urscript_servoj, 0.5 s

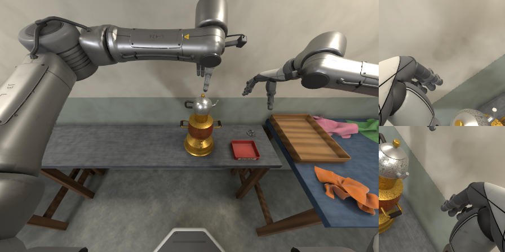R joints 69 85 -59 127 80 -57 35, 599 -283 362, 0 0 -100, 88 48 0, 104, tips 9 -10 133, 25 112 135, 6 113 135, -11 113 131. L joints 99 33 -72 106 67 -92 93, 638 -69 427, 0 0 -100, -100 0 0, 104, tips 9 10 133, 25 -112 135, 6 -113 135, -11 -113 131. Torso joints 704. Base. Head 0 46. Camera 136 -2 683, 69 0 -72, 0 -100 0
servoj([1.2128, 1.4896, -1.0358, 2.2157, 1.3888, -1.0030, 0.6157]) # right
rq_move(0) # right
set_thumb([0.009, -0.010, 0.133]) # right
set_index([0.025, 0.112, 0.135]) # right
set_middle([0.006, 0.113, 0.135]) # right
set_ring([-0.011, 0.113, 0.131]) # right
servoj([1.7343, 0.5765, -1.2530, 1.8422, 1.1650, -1.6053, 1.6150]) # left
rq_move(0) # left
set_thumb([0.009, 0.010, 0.133]) # left
set_index([0.025, -0.112, 0.135]) # left
set_middle([0.006, -0.113, 0.135]) # left
set_ring([-0.011, -0.113, 0.131]) # left
set_torso([0.704])
set_base([0.000, 0.000, 0.0000])
set_head([0.0002, 0.7997])

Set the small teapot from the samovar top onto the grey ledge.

servoj([1.2150, 1.4902, -1.0347, 2.2153, 1.3919, -1.0047, 0.6148]) # right
set_middle([0.007, 0.113, 0.135]) # right
servoj([1.6312, 0.5519, -1.3279, 1.8834, 1.0390, -1.5616, 1.6785]) # left
set_torso([0.703])
